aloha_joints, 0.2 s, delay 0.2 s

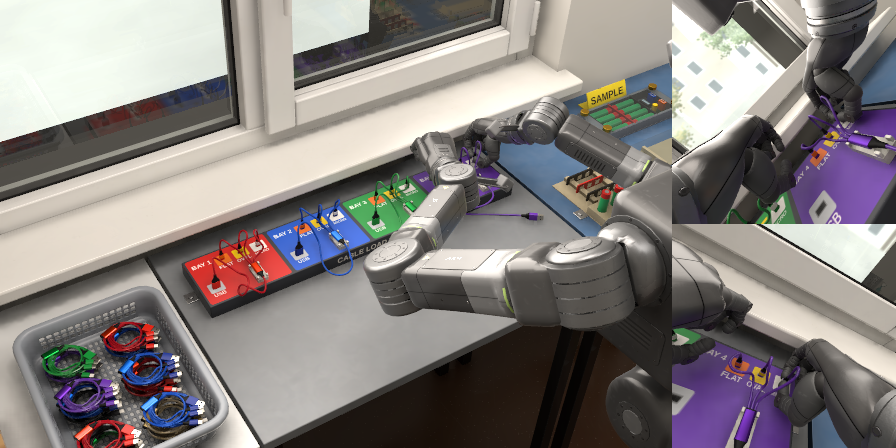R joints 44 14 -33 78 15 -60 39, 651 -113 33, 16 21 -96, 99 -8 15, 0, tips 18 37 106, 19 53 108, 7 45 63, -10 43 56, -21 42 51. L joints 61 20 -79 79 -14 -39 72, 657 -5 66, 60 -11 -79, -71 39 -59, 5, tips 18 -33 107, 18 -62 108, 6 -43 74, -10 -40 67, -22 -39 59. Torso joints 243. Base. Camera -462 888 1160, 64 -38 -67, -51 -86 0
[1.071, 0.345, -1.379, 1.378, -0.239, -0.676, 1.254, 0.05, 0.018, -0.033, 0.107, 0.018, -0.062, 0.108, 0.006, -0.043, 0.074, -0.010, -0.040, 0.067, -0.022, -0.039, 0.059, 0.766, 0.249, -0.574, 1.357, 0.265, -1.049, 0.682, 0.00, 0.018, 0.037, 0.106, 0.019, 0.053, 0.108, 0.007, 0.045, 0.063, -0.010, 0.043, 0.056, -0.021, 0.042, 0.051, 0.243, 0.000, 0.000, 0.000]

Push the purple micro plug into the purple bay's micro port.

[1.073, 0.344, -1.379, 1.377, -0.236, -0.676, 1.252, 0.05, 0.018, -0.032, 0.107, 0.018, -0.062, 0.107, 0.006, -0.043, 0.074, -0.010, -0.040, 0.067, -0.021, -0.039, 0.060, 0.754, 0.246, -0.578, 1.341, 0.260, -1.035, 0.683, 0.00, 0.023, 0.064, 0.087, 0.025, 0.028, 0.086, 0.007, 0.045, 0.062, -0.010, 0.043, 0.056, -0.021, 0.042, 0.050, 0.243, 0.000, 0.000, 0.000]
